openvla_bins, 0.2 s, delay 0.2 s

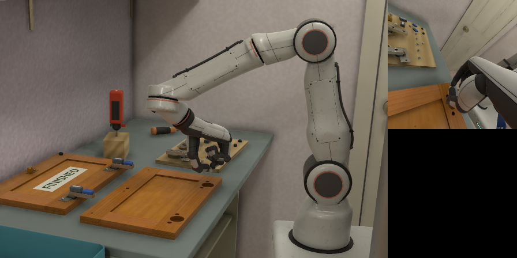R 50 123 1615, 10 94 34, 87 -25 43, 0, tips 24 54 154, 26 79 156, 9 62 98, -14 58 87, -30 56 79. Camera 1391, 3 -96 -26

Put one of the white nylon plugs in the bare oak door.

127 136 126 129 131 127 0 128 128 128 128 128 128 128 128 128 128 128 128 128 128 128
